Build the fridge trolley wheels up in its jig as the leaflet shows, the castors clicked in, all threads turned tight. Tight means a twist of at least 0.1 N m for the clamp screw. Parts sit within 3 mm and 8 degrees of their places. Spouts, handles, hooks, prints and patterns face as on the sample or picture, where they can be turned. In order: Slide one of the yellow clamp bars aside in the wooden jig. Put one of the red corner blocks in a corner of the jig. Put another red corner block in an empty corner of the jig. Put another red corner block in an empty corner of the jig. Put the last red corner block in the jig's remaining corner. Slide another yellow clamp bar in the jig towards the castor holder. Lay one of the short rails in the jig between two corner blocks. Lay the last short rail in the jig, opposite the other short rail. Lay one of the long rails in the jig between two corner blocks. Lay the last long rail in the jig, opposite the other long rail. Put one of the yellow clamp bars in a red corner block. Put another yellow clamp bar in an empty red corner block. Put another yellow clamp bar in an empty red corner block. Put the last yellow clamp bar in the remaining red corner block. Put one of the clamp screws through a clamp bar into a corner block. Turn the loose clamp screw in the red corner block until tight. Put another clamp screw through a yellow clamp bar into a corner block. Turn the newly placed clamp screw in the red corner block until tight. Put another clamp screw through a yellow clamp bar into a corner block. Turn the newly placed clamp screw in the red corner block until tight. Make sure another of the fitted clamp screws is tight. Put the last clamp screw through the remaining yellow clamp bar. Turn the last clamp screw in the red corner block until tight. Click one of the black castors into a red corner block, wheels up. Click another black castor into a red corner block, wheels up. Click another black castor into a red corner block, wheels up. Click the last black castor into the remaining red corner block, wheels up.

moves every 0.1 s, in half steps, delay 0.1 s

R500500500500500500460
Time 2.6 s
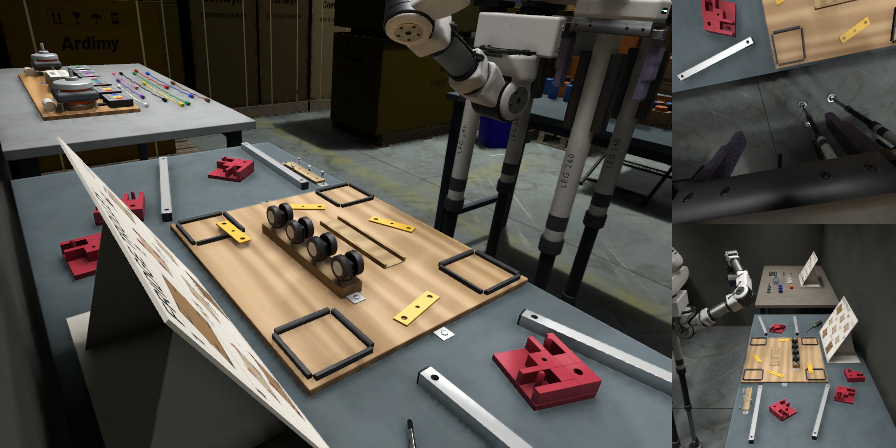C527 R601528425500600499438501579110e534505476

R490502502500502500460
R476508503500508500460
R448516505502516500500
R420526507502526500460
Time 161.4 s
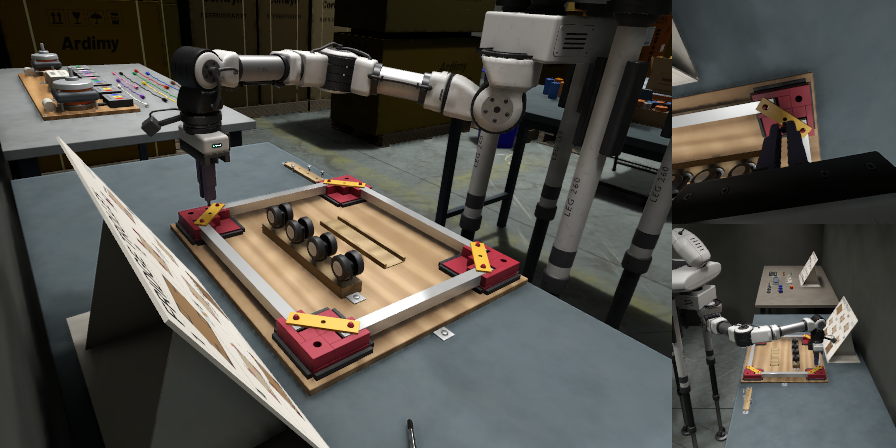C527 R442589447499600501438499579010e502538514

R500512500
R500510500
R500508500
R500506500
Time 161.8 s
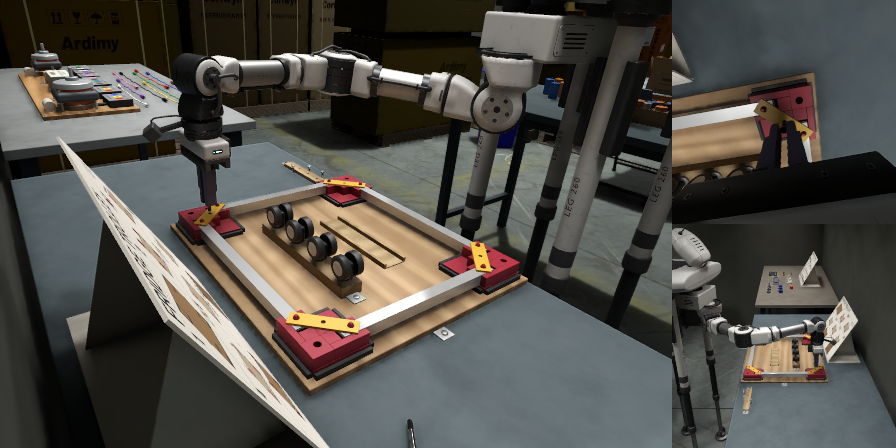C527 R442591447499600501438499579010e502539514

R500504500
R500506500
R500506500
hold
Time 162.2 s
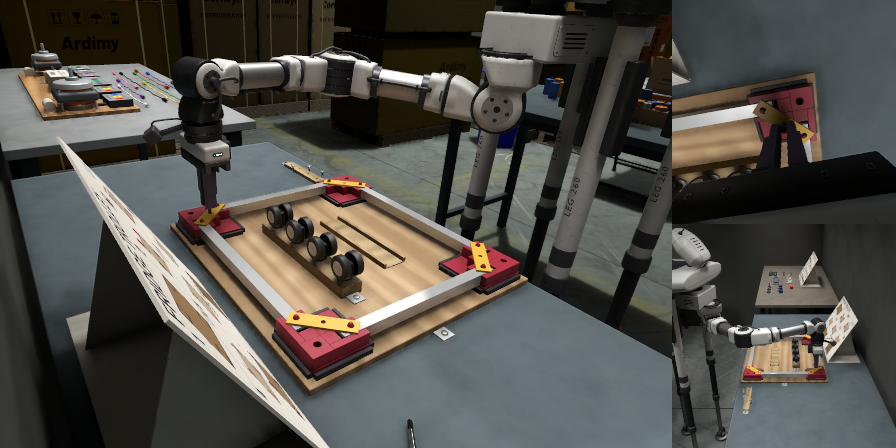C527 R442592447499600501438499579010e502540514

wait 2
R500498500
R500498498
R500500498
R500506500
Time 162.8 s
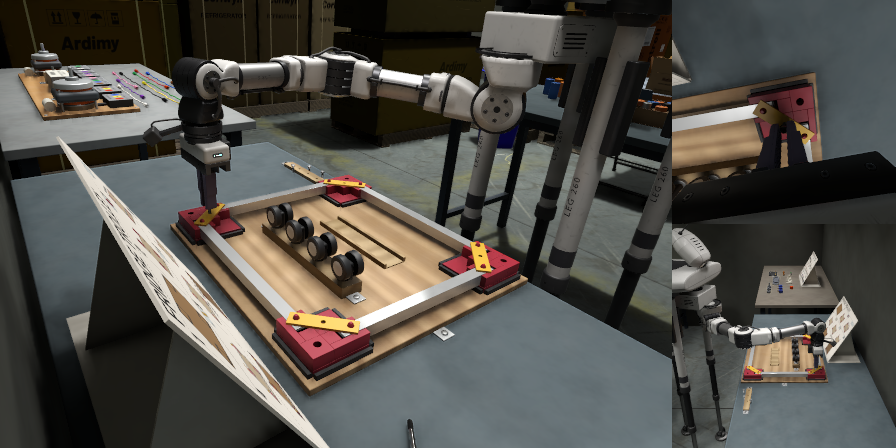C527 R442592446499600501438499579010e502540514

R500508500
R500508500
hold
hold
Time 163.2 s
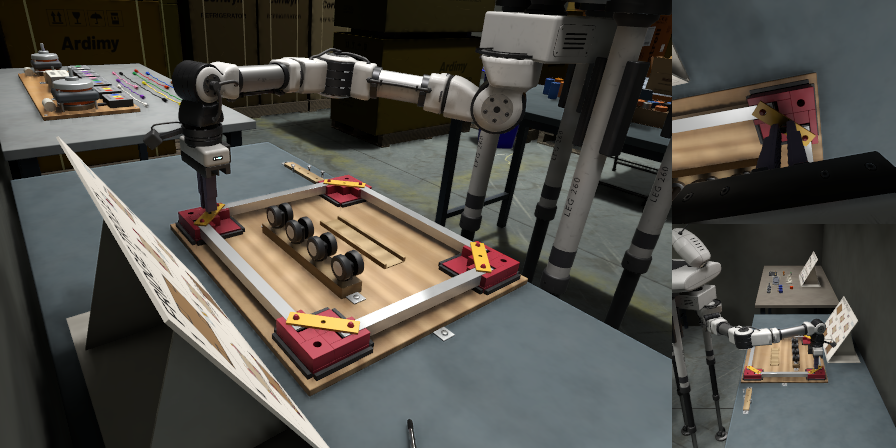C527 R442594446499600501438499579010e502540514

hold
R500506500
R500512500500506500500
R500510500500546500500
R502504500498588500500
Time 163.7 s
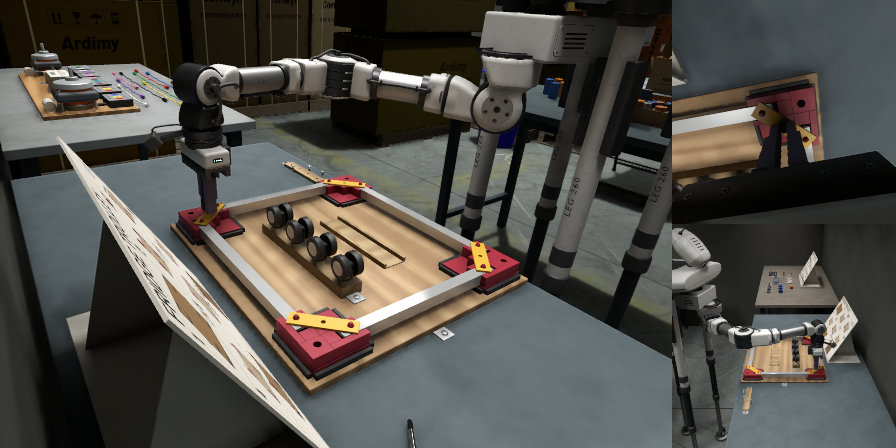C527 R442595446499600501443499582010e502541514

R500500500500608500500
R500500500500612500500e500502498
R500500500500614500500
R500500500498614500500
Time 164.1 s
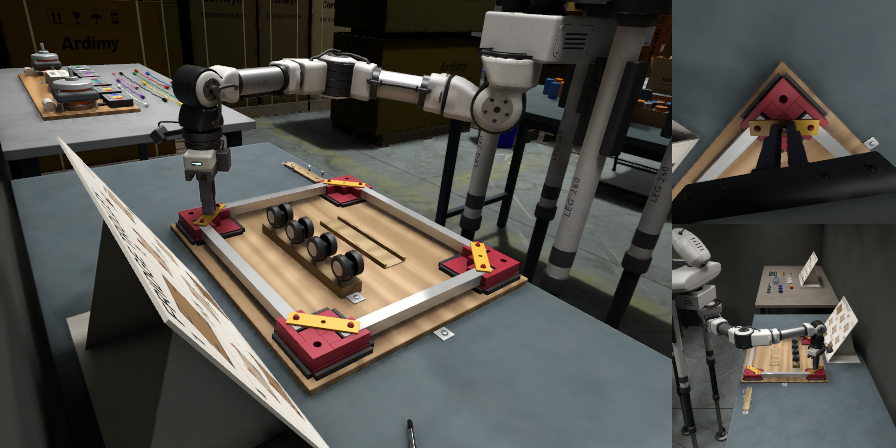C527 R442595447500600501518499598010e502541514

R500500500500612502500
R500500498500612502500
R500500498500614500500
R500500498498614500500
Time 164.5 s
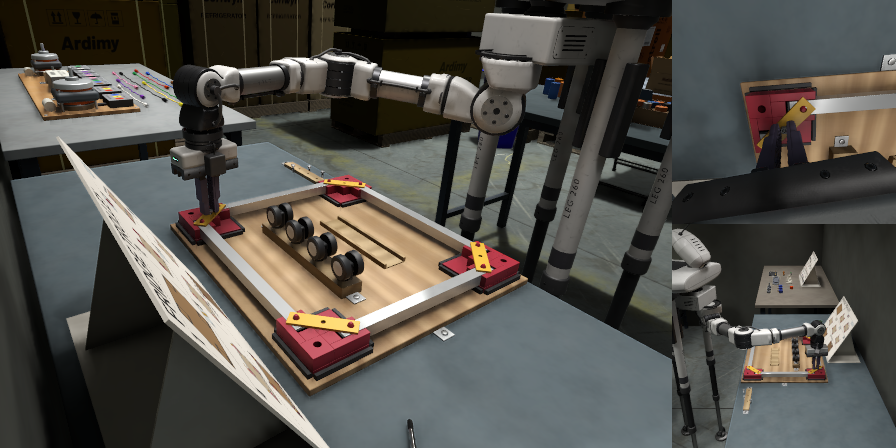C527 R442595447500600501585500553010e502540514

R500500498498612502500
R500500498498612502500e501504504
R500500498498614500500
R500500498500614500500
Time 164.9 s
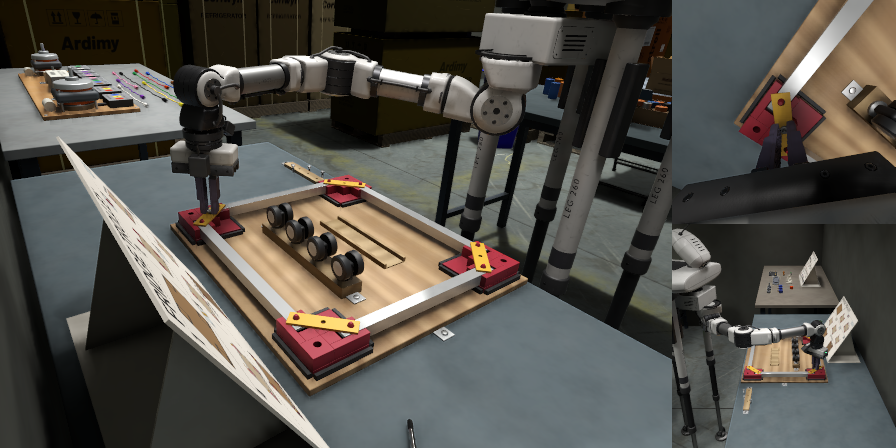C527 R442595447499600501596501474010e502540515

R498500498500614500500
R498500498500614502500
R498500500500614502500
R498500500498612502500
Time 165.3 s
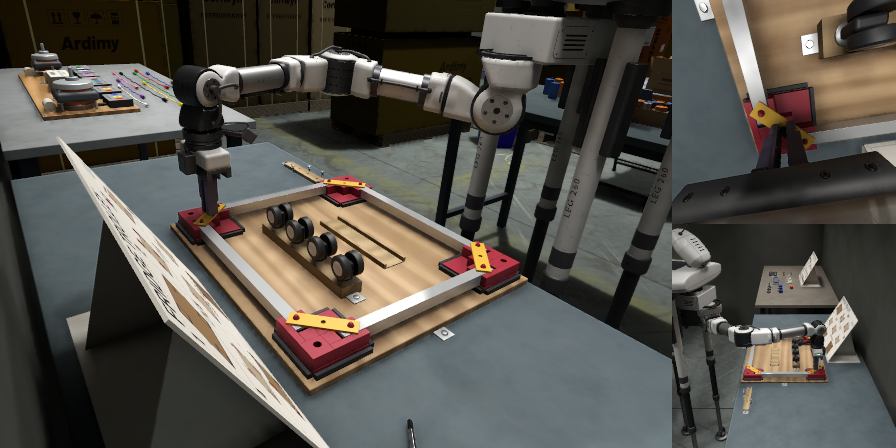C527 R443595446500600501545501411010e502538514

R498500500498612502500
R498500500500614502500
R498502500500614500500
R498502500500614500500
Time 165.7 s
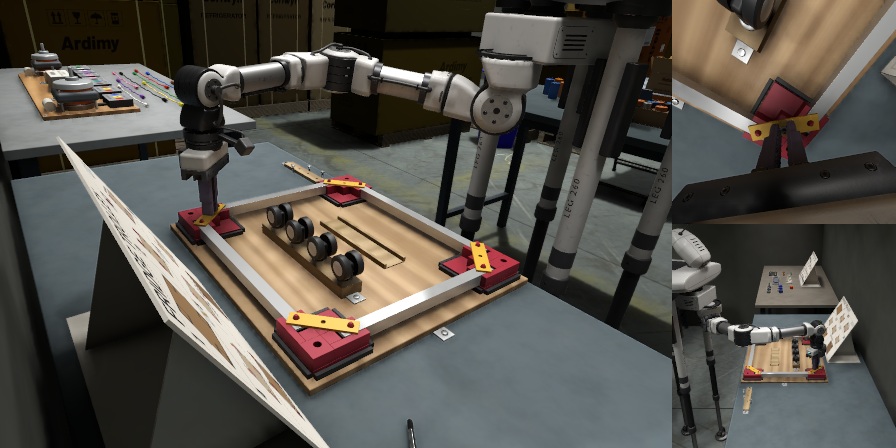C527 R443595446499600501464500407010e502537515

R498502500500614500500
R498502502500614500500
R498502502500612500500
R500502502500608500510e500498500
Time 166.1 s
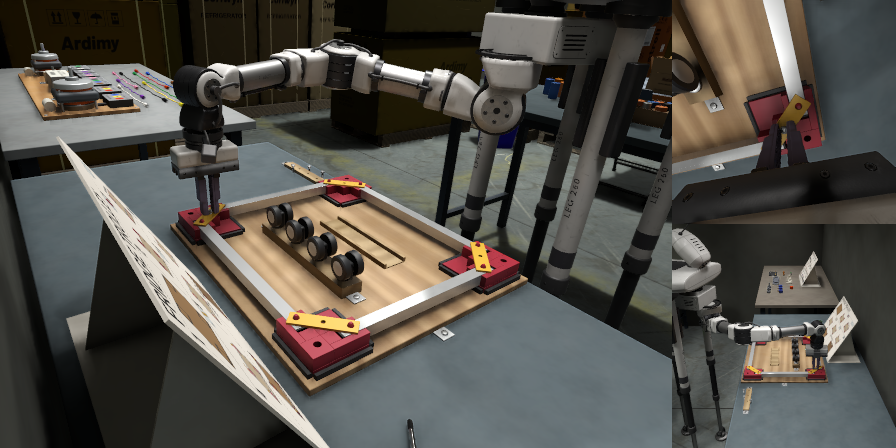C527 R442595446499600500407500464010e503534514

R500502500500582500508
R500502500500550500500
R500502500502522500500
hold
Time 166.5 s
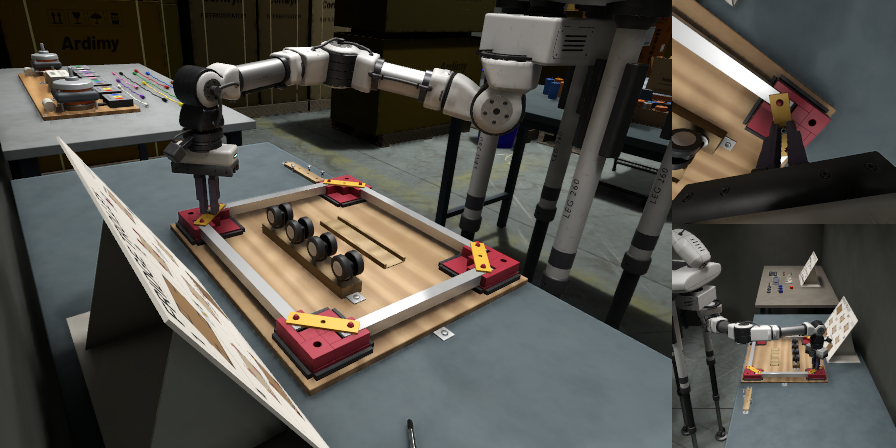C527 R442595446499600500401499515010e502534514

R500502502500500500500
hold
R500500500
hold
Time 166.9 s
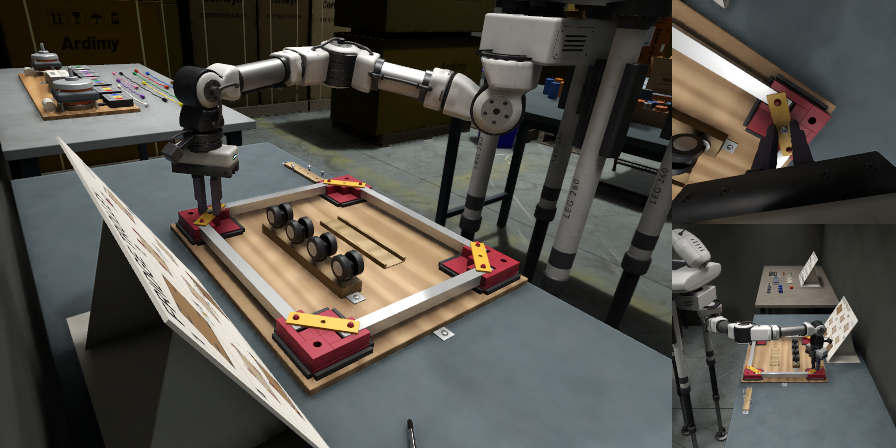C527 R442596447499600501401499516018e503534514

hold
hold
R500500500500454500500
R500500500500408500500
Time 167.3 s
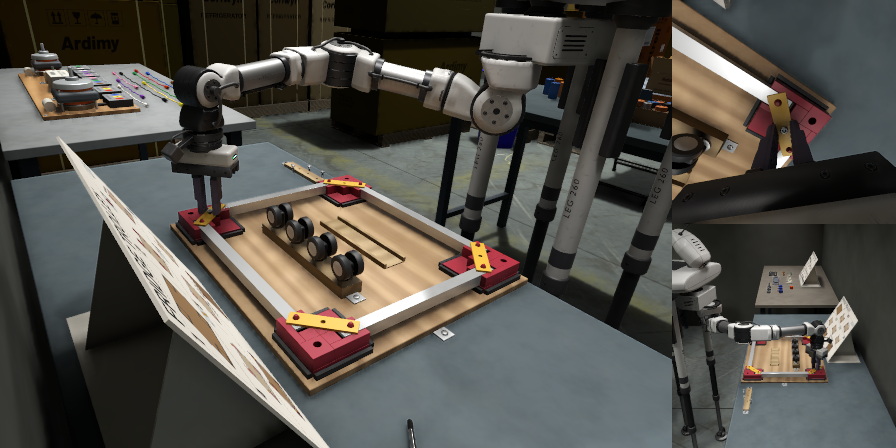C527 R442595446499600501400499503018e503534514

R500500500500388500500
R500500500500386500500
R500500500500386500500
R500500500500388500500
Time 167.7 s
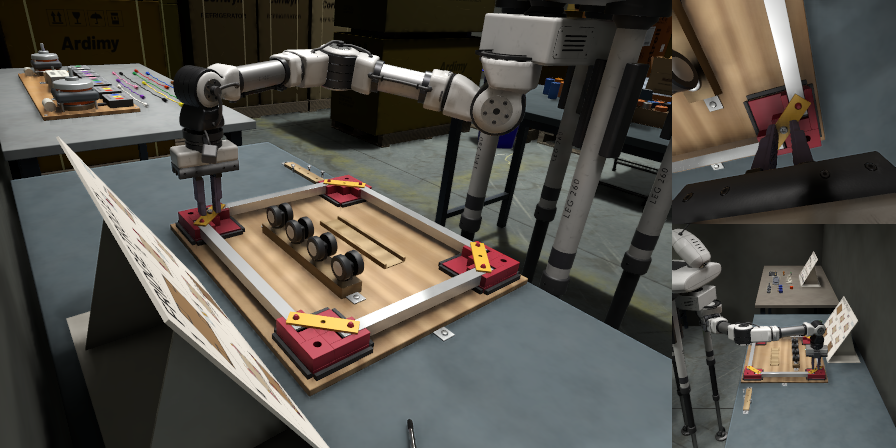C527 R442596446499600500430500428018e502536514

R500500500500388500500
R500500500502386500500
R500500500502386500500
R500500498500386500500
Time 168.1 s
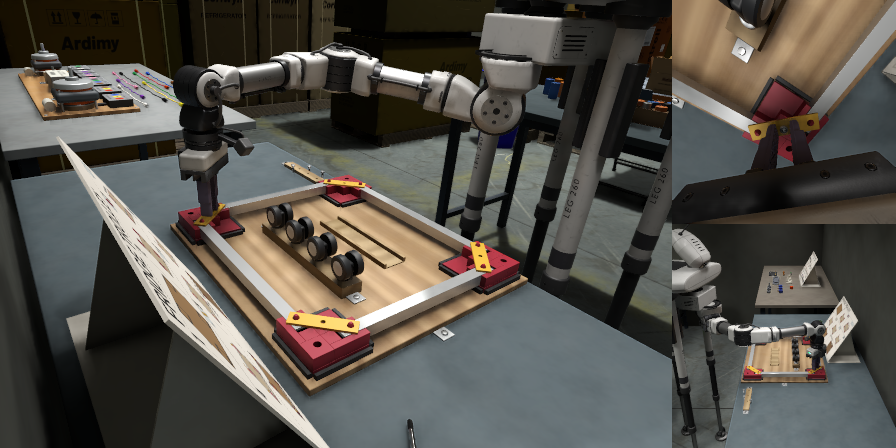C527 R442595446499600501506501400018e502537514

R500500500500388500500
R500500502500388500500
R500500500500386498500
R500500500500386498500
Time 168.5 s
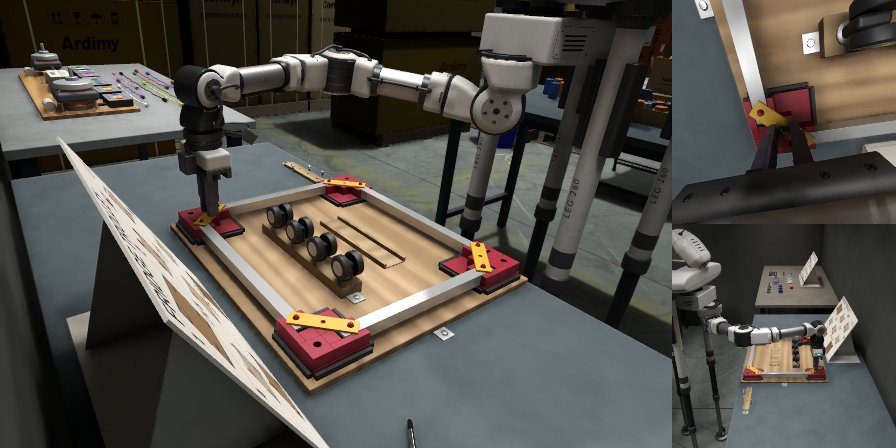C527 R442596447500600501578501437018e502539515

R500500498500386500500
R500500500500388500500
R500500500500388500500
R500500500500386500500
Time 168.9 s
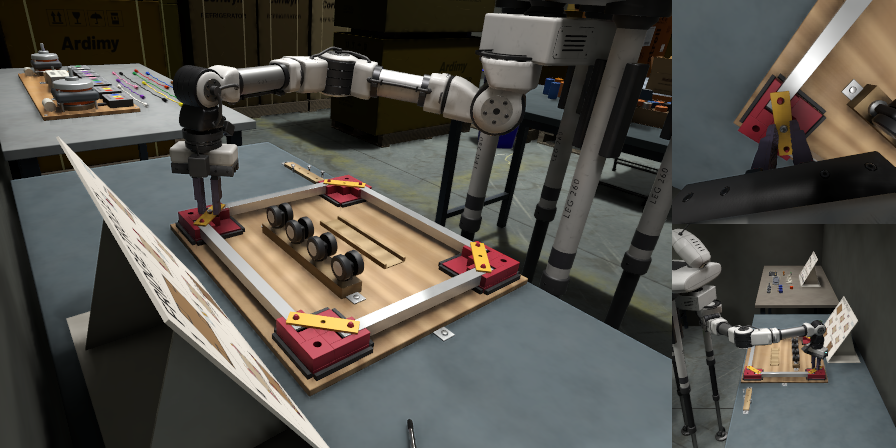C527 R442595446499600501599500515018e502540515

R500500500500386500500
R500500500500386500500
R500500500500386500500
R500500500500388500500
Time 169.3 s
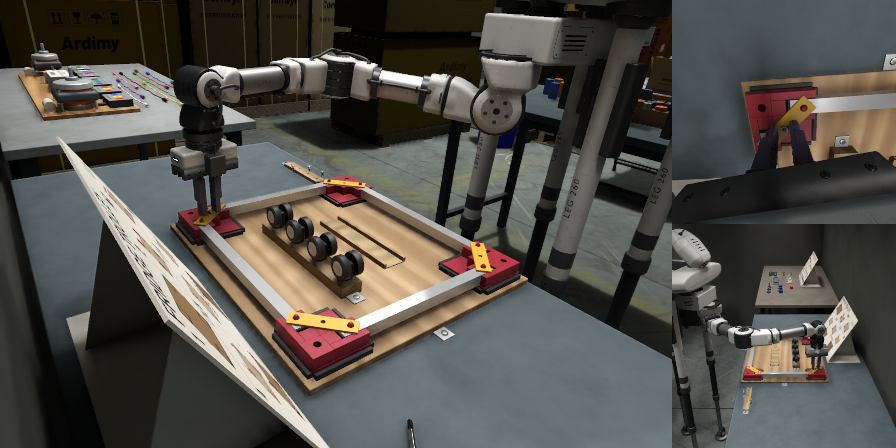C527 R442595446499600500555500583018e502541515

R500500500502388500500
R500500500502386500500
R500500500500386500500
R500500500500392500482
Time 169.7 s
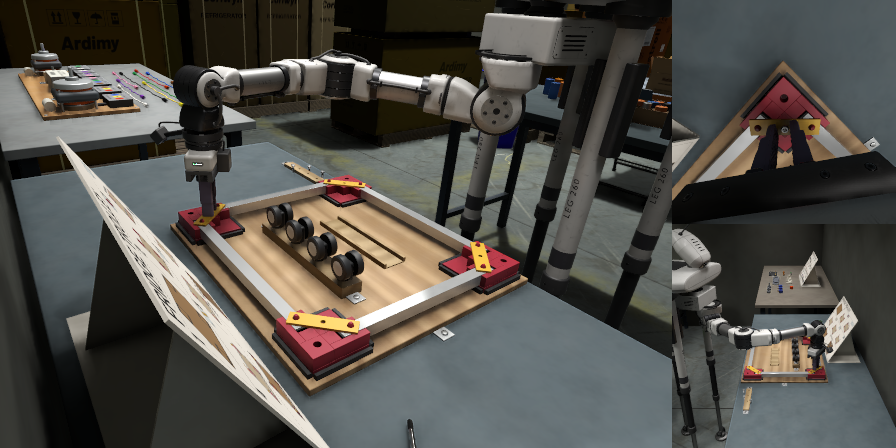C527 R442596446499600501476499597018e502541515

R500500500500420500500
R500500500500452500500
R500500500500478500500
hold
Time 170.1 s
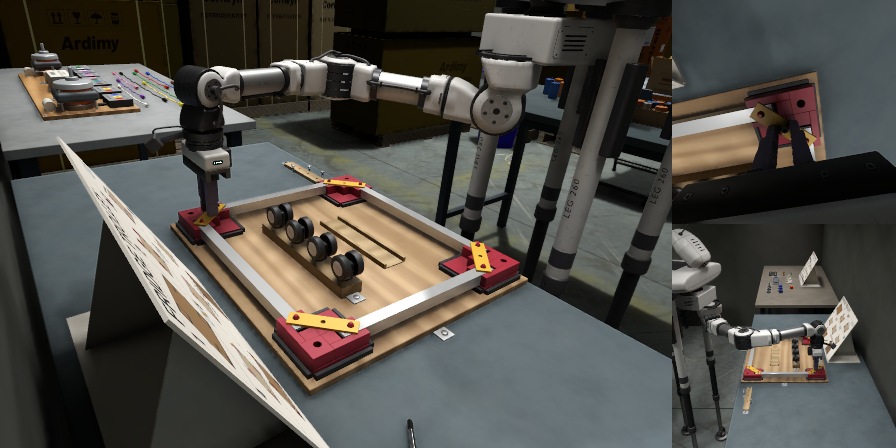C527 R442595446499600500439499579010e502541515

hold
hold
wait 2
R500500500500546500500
R500500500500592500500
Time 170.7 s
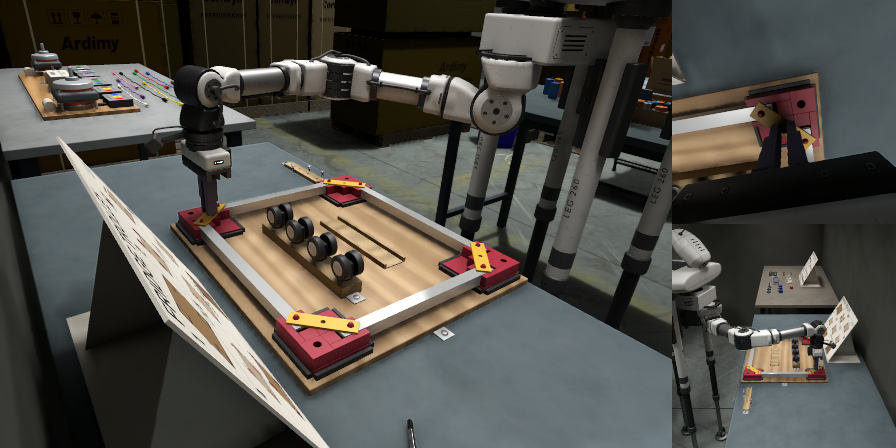C527 R442595446499600500449499586010e502541515

R500500500500612500500e500506500
R500500500500612500500
R500500500500612500500
R500500500500614500500
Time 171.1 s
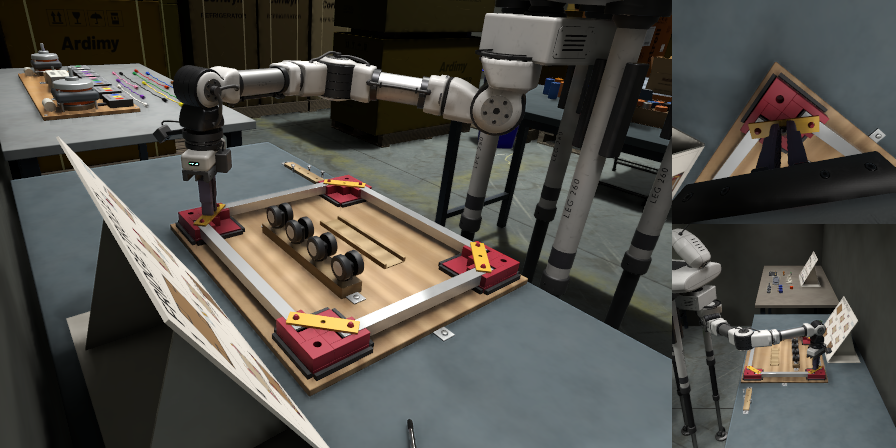C527 R442596447499600501528499596010e502542515

R500500498498614500500
R500500498498614500500
R500500500500612500500
R500500500500612500500
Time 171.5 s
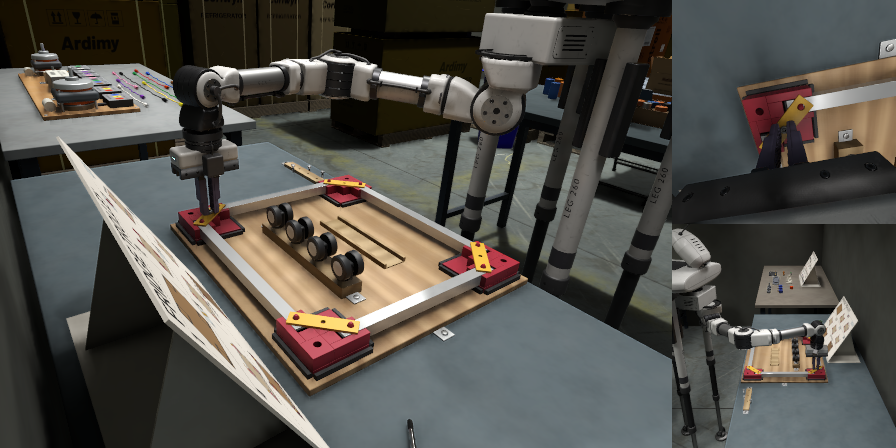C527 R442596447500600501590500544010e502541514

R500500500500614502500
R500500500500614502500
R500500498500614500500
R500500498500614500500
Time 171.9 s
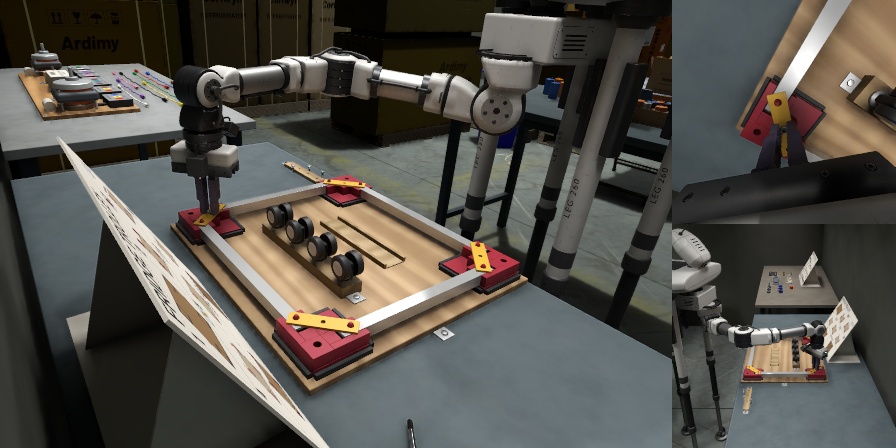C527 R442596447500600501593500463010e502539514

R500500498500612502500
R500500500500612502500
R498500500498614502500e501502504
R498500500500614502500
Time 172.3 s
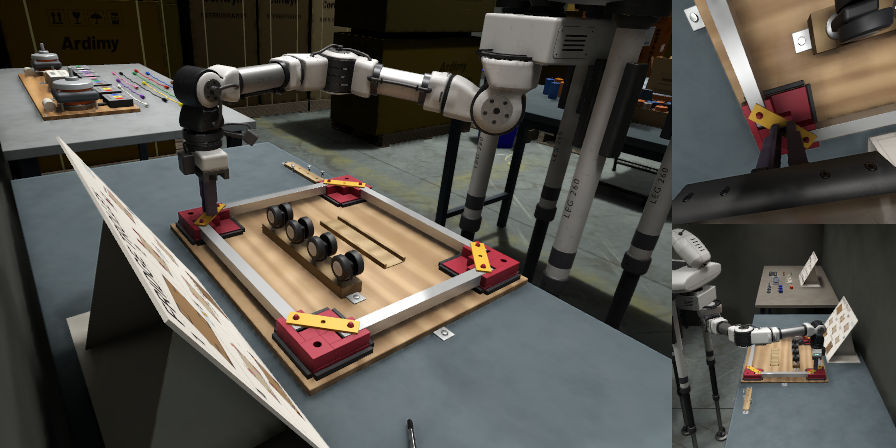C527 R442596446500600501535501406010e502538515

R498500500500614500500
R500500500500612500500
R500500500500612502500
R500500500500614502500
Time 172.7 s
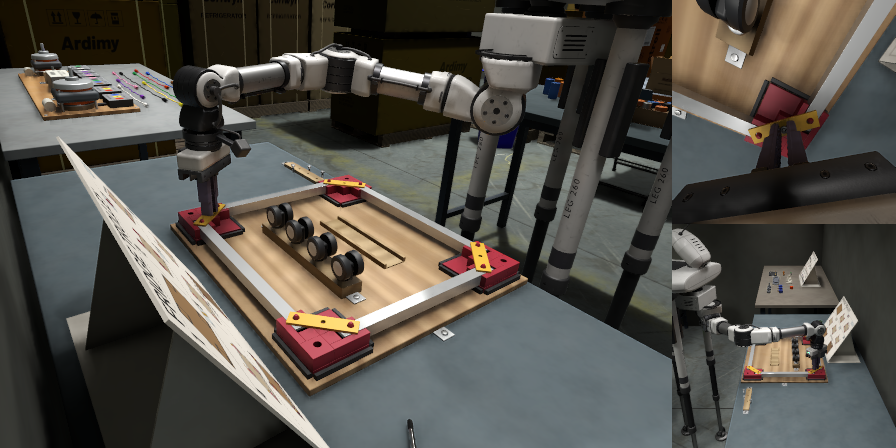C527 R442596446499600501455500411010e502537514

R500500500500614500500
R500500500500614500500
R500500500500614500500
R500500502500608500510
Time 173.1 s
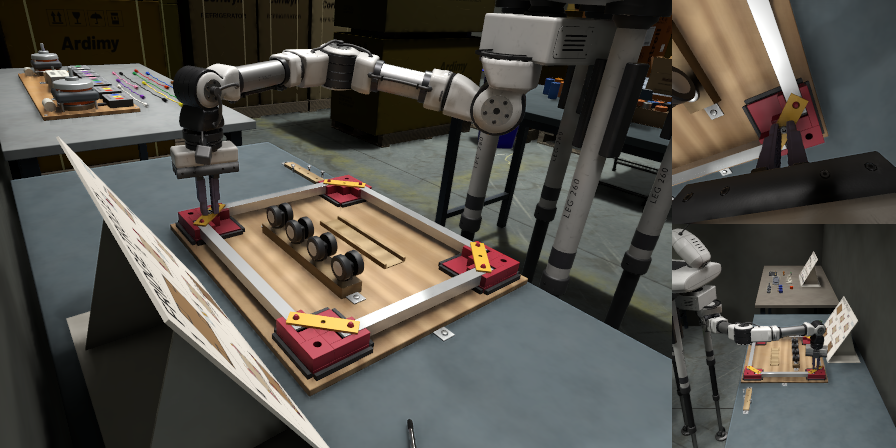C527 R442596446499600501404500474010e502535514

R500500502500580500508
R500500500500548500500
R500498500500522500500
hold
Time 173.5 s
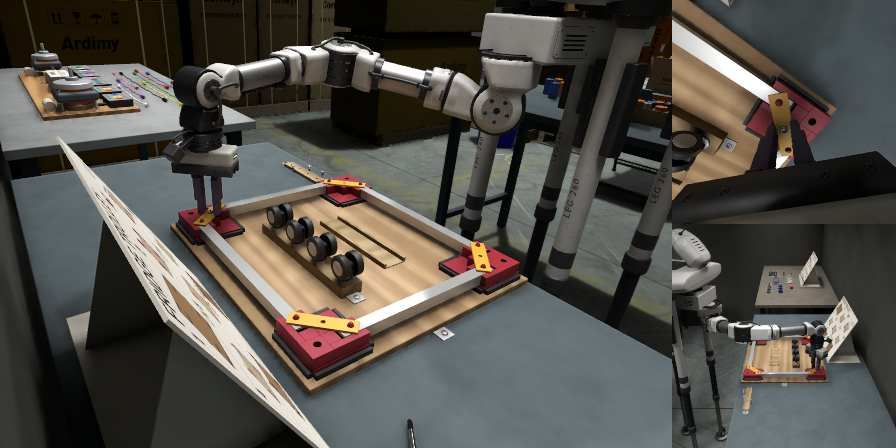C527 R442595446500600501401499515018e503534514

R500500500
R500500500500500500500
hold
R500500500
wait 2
R500500500500454500500
R500500500500408500500
R500500500500388500500
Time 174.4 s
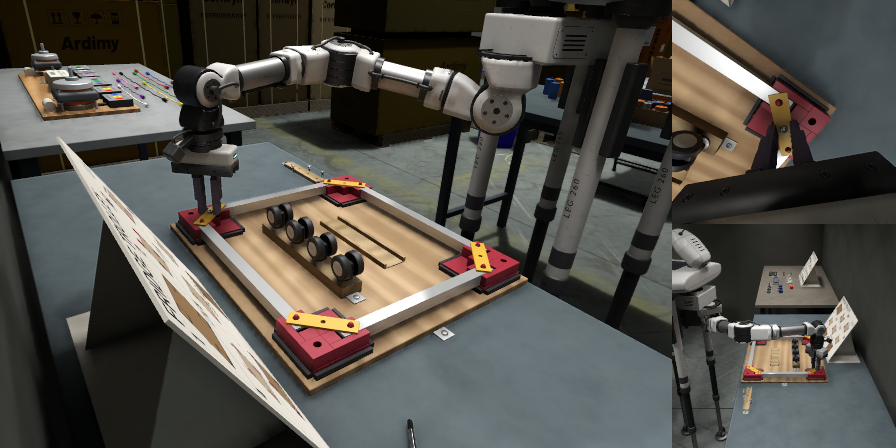C527 R442595446499600501400500493018e502534514

R500500500500386500500
R500500500500386500500
R500500500500388500500
R500500500500388500500
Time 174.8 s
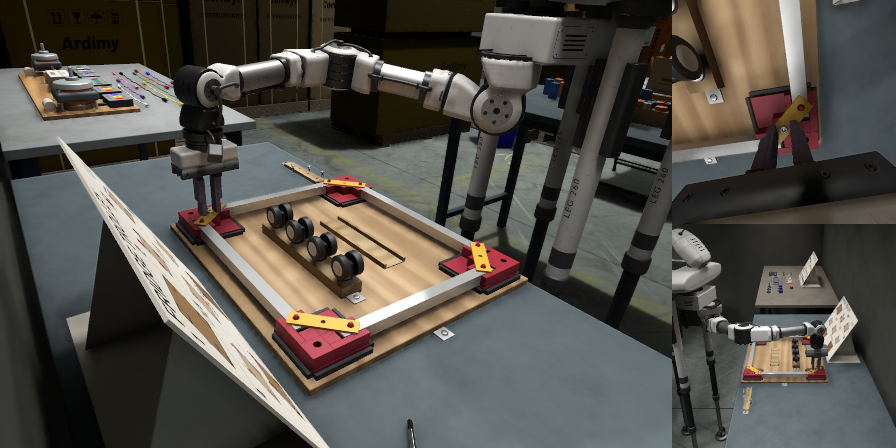C527 R442595446499600500438500422018e502536514

R500500500500386500500
R500500500500386500500
R500500500500386500500
R500500500500386500500
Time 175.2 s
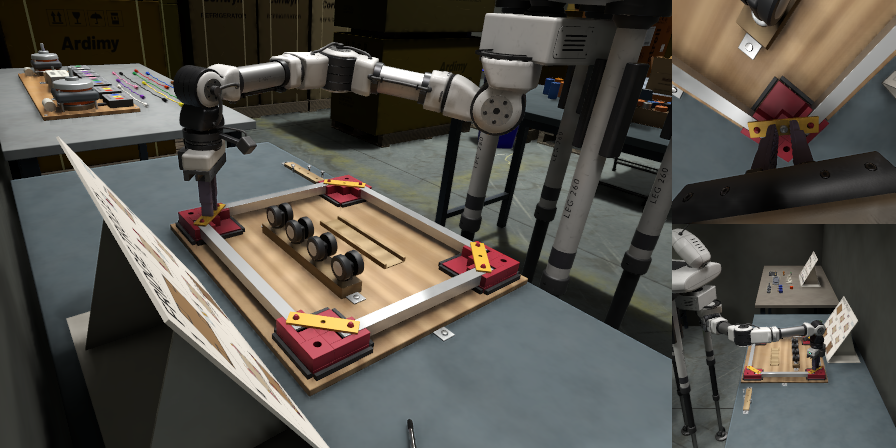C527 R442595446499600500516500401018e502537515

R500502500502388500500
R500502500502388500500
R500500500500386500500
R498498500500386500500
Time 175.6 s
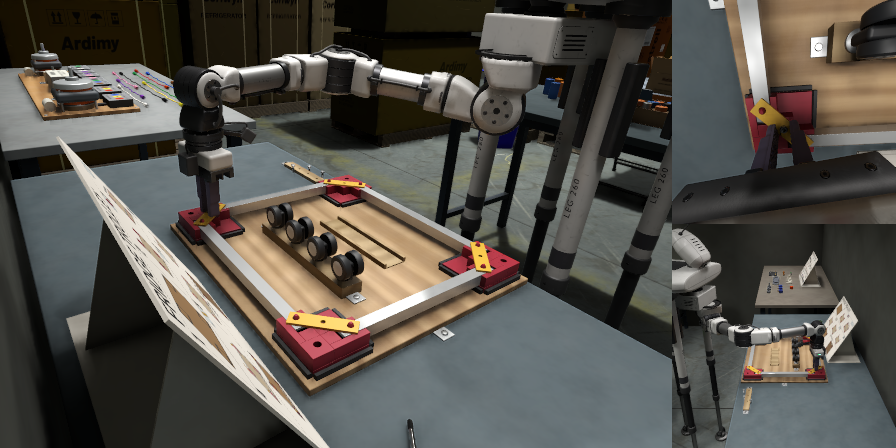C527 R442596446499600501584501445018e502539515

R500498500500386500500e498514500
R500500498500388498500
R500502500500388498500
R500500500500386500500
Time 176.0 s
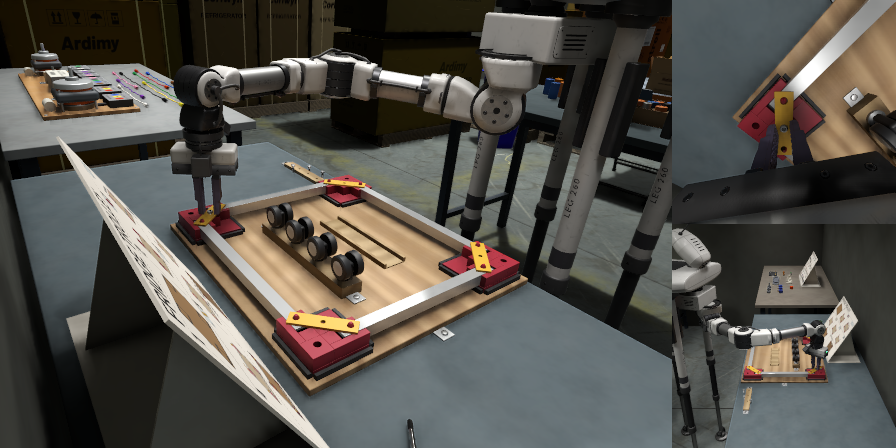C527 R442596446500600501597500525018e502541514

R500500500500386500500
R500500500500386500500
R500500500500388500500
R500500500500388500500
